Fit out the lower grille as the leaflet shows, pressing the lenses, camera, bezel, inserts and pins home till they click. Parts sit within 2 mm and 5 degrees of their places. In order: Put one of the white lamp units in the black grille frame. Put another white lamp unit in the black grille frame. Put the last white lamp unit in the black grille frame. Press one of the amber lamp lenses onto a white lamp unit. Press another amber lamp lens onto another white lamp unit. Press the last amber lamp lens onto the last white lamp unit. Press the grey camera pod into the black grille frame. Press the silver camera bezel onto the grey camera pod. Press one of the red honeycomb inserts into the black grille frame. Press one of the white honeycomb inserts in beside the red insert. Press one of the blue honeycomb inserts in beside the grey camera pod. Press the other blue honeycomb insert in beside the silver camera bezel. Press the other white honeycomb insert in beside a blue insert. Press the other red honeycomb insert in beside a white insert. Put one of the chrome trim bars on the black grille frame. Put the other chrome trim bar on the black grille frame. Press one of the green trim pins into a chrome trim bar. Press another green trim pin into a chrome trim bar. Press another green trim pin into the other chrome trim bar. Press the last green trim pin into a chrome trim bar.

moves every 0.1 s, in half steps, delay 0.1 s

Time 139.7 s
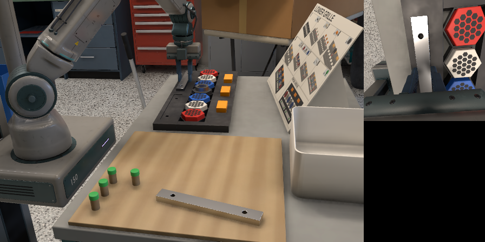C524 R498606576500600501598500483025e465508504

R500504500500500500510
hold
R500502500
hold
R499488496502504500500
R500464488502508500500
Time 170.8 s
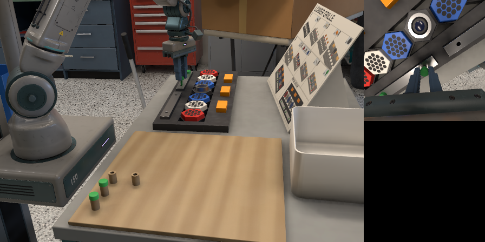C524 R495599559501600500433501426016e450495498

R500522500
R500526500
R502526500
R502528500
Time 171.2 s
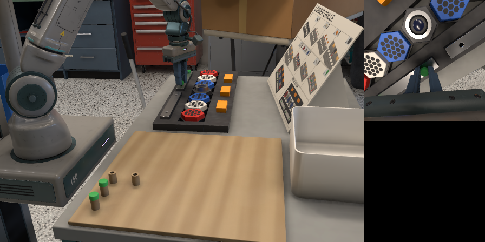C524 R495603559502600500433501426016e452496499

R500522500
R500520500
R500510500
R500498500
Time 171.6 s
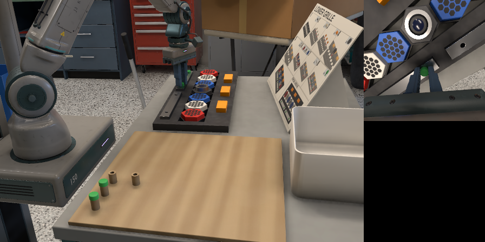C524 R495604559502600500433501426016e452496499

R500496500
hold
hold
R500496500500500500511
hold
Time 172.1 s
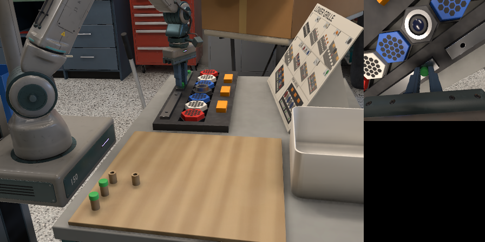C524 R495604559501600500433501426016e452496499

hold
hold
R499490492
R496470480
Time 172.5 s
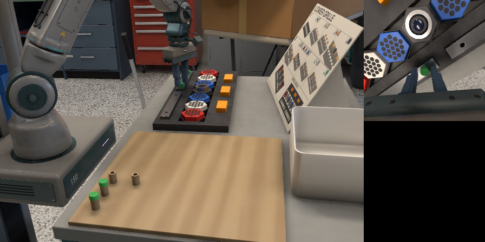C524 R495603559501600500433501426027e451496499

R488462455
R481470426
R474482403500500500503
R471490396
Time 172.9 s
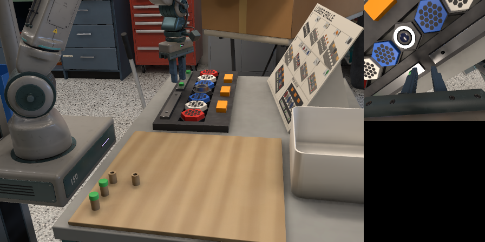C524 R492597547502600500433501426028e445490493

R471494396500500502500
R473498395
R473498393
R471496394
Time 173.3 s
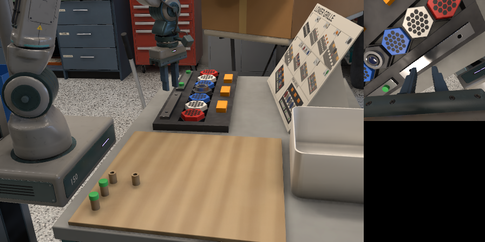C524 R486596525501600501433501426030e431484483

R471496394
R473496393
R473496395
R473498395
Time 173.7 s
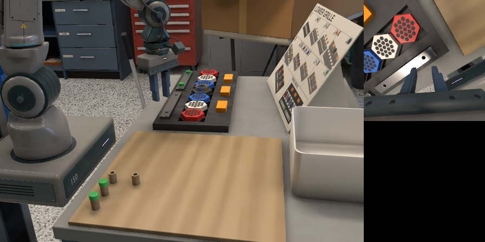C524 R480595502501600501433501426030e417481479

R481498394
R495498393
R503496392
R500498390
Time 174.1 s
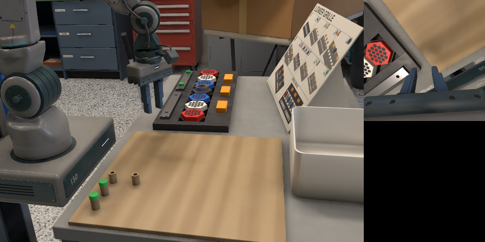C524 R478595480501600501433501426030e409480477

R491498392
R481498394
R473496395
R465496397
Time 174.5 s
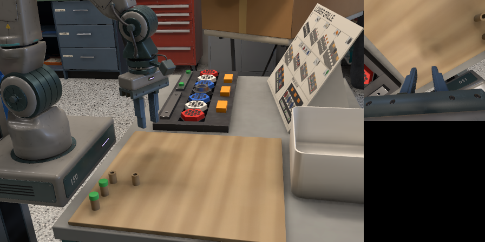C524 R475594457501600501433501426030e409480475

R457498398
R450498403498500502500
R448498406
R452498403
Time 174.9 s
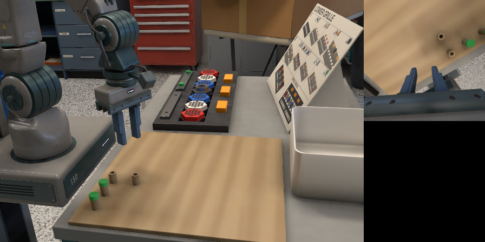C524 R466593436500600501433501426030e408480473

R460500402
R468504404
R478514423
R487522452
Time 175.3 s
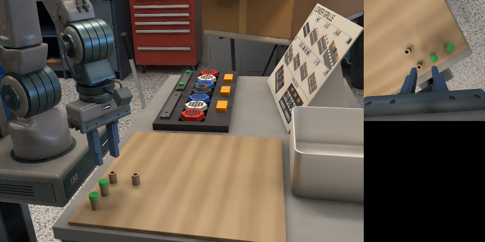C524 R458594416500600501433501426030e412480468

R496522478
R499512494
hold
hold
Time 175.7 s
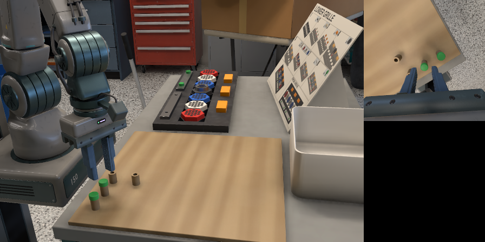C524 R457597411500600501433500426030e417481464

hold
R500512500
R500524500
R500528500
R500522500
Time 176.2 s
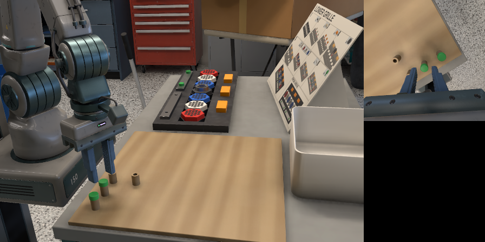C524 R457600411500600500433500426030e418482462

R500514500
hold
R500502500
R500500500500500500470
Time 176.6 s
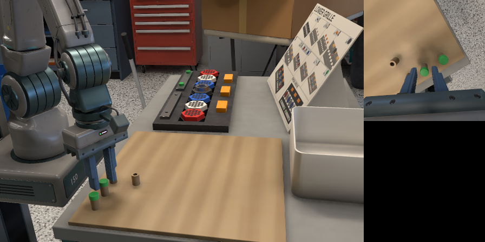C524 R458603411500600500433500426030e420482461

R500502500
hold
hold
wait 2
R500478500
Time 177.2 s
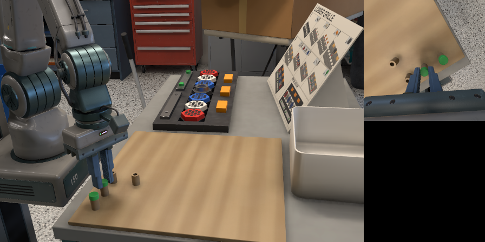C524 R458603411500600500433500426016e420482461

R501454504
R506440521
R512444545
R521460571
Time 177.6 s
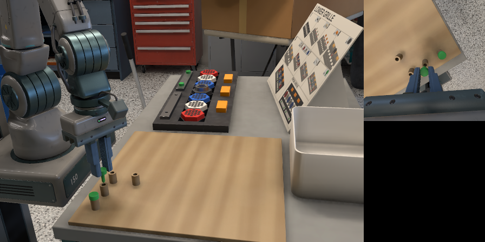C524 R458595413500600500433500426016e415481465

R529480592
R538494599
R546500595
R550500595
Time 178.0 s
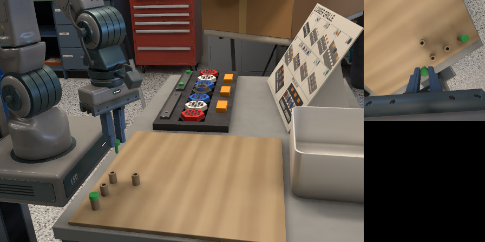C524 R463590431500600500433500426016e406480473

R552500596
R544500598
R539500601
R529500604
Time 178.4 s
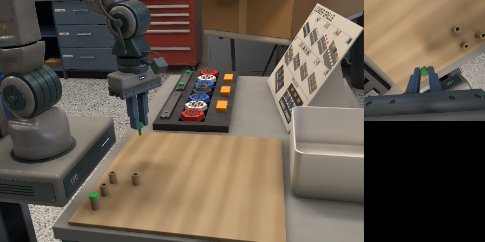C524 R473590451500600500433499426016e407480475

R521500606
R511500606
R505500607
R507500606
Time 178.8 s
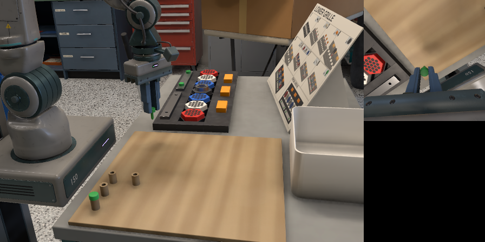C524 R478590473500600499433500426016e407480477

R513500605
R521500604
R527500605
R529500604
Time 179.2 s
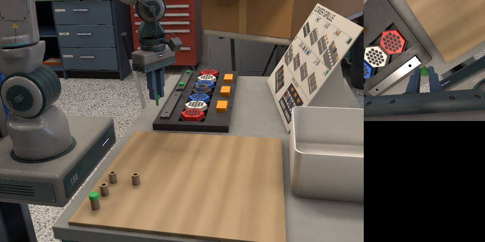C524 R480590496500600499433500426016e411480478

R529502604
R529502603
R529502603e571518512
R528508599e574522515
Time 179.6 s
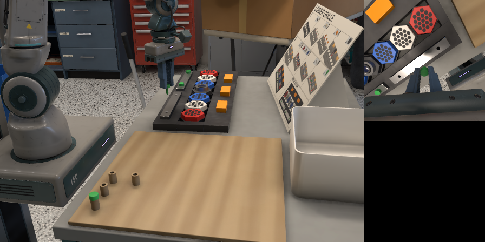C524 R486590518500600500433500426016e424482481

R524516587
R517526558
R507530529
R503522508
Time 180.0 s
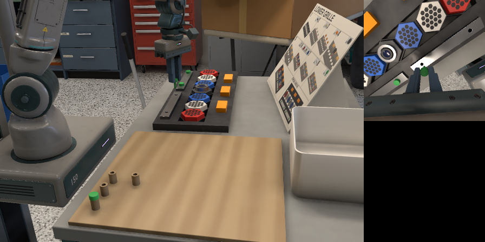C524 R490593536500600500433500426016e437486485

R500508500500500500500
hold
hold
R500506500500500498500
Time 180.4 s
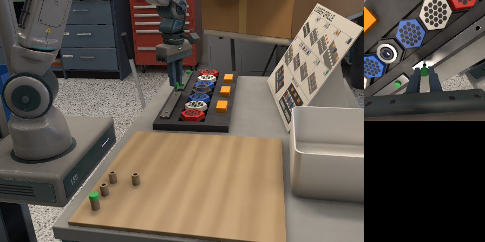C524 R491596537500600500433500426016e440487485

R498512498501500496500
R498516498
R500518498
R500522500
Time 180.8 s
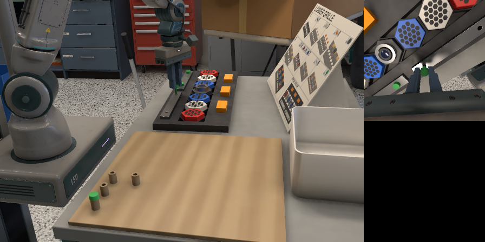C524 R490598536502600501433502426016e440487486

R500524500
R500524500
R500526500
R500526500
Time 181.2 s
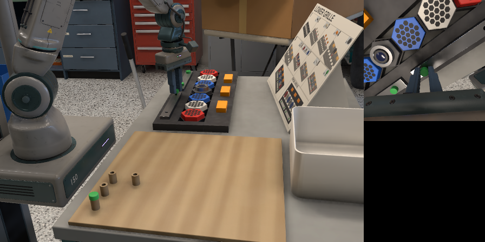C524 R491602537502600501433502426016e442489487

R500530500
R500522500
R500520500
R500510500
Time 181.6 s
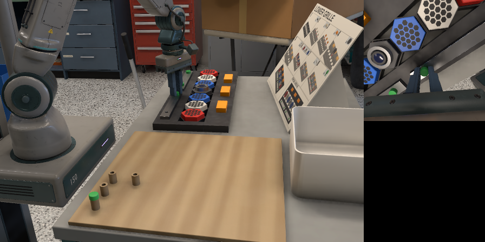C524 R491604537502600501433502426016e444489487

R500498500
R500496500
hold
hold
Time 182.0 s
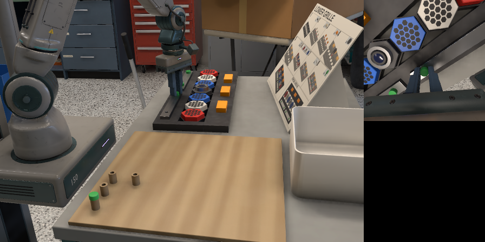C524 R491604537502600501433502426016e443489487

R500496500500500500511
hold
hold
hold
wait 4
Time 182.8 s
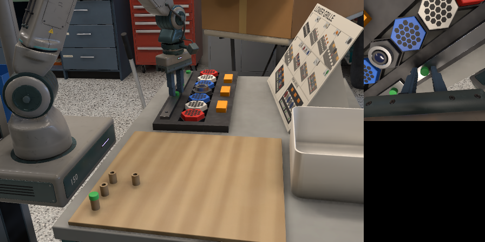C524 R491603537502600501433502426027e443489487

R497490492
R494472479
R488464453
R480474424
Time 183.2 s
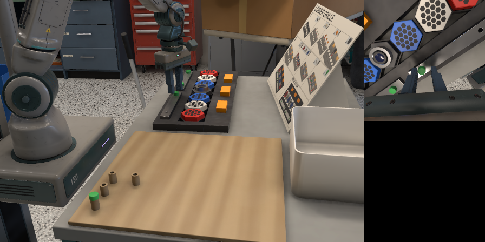C524 R490599534502600501433502426027e440488486

R472484403500500502503
R471492396
R471494396
R473496395
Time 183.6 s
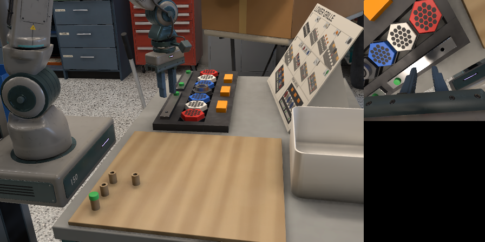C524 R485597514501600501433502426030e427483480

R471496396
R471496394
R477496394
R487496393
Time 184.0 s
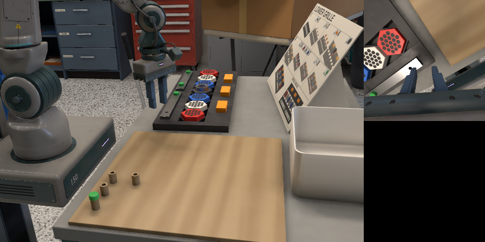C524 R479596491501600501433502426030e414480478

R495498391
R495496391
R489496392
R483496393
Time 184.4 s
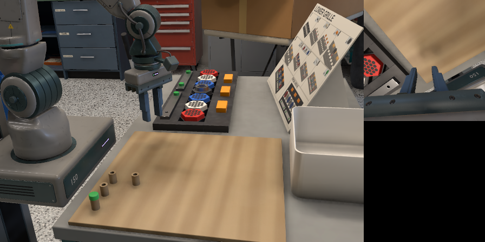C524 R477595469501600501433502426030e410480476

R475498395
R467498396
R458496400
R450496403498500502500
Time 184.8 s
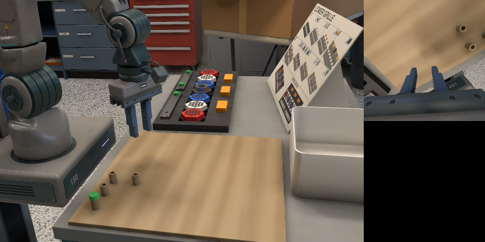C524 R472594446501600501433502426030e409480474

R450496405
R456498402
R463498399
R467496396
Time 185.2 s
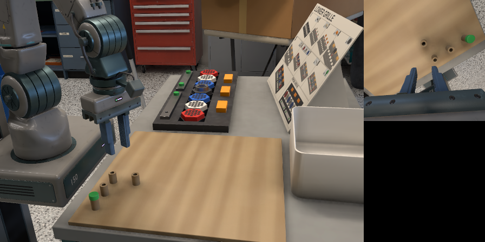C524 R462594426500600501433501426030e410480471

R471498397
R472504401
R478512423
R487522452496500501500
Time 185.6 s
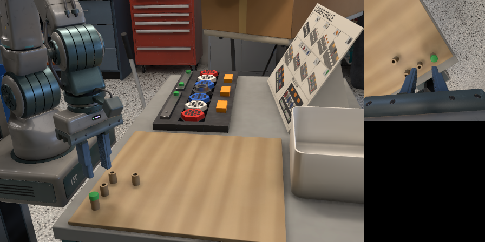C524 R456594405500600501433501426030e416482463

R494522479
hold
hold
R502500500500500500500
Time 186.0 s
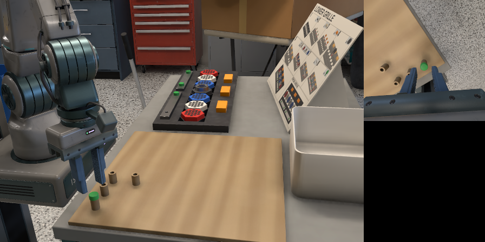C524 R455597400500600500433500426030e419483458

hold
R500500500
R500506502
R500518500
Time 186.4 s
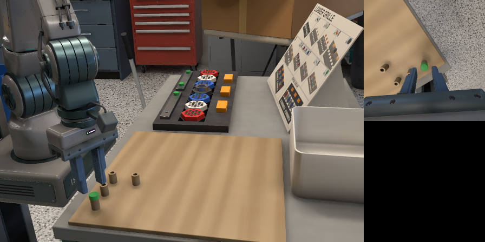C524 R455597400500600500433500426030e419483458

R502526500
R500526500
R500520500
R500510500
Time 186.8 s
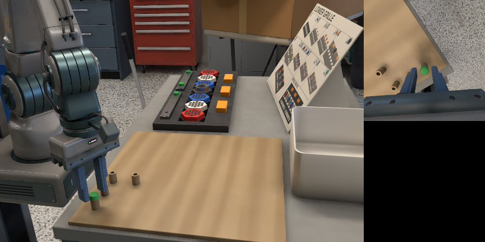C524 R455602400500600500433500426030e422484456

hold
hold
R500500500500500500470
hold
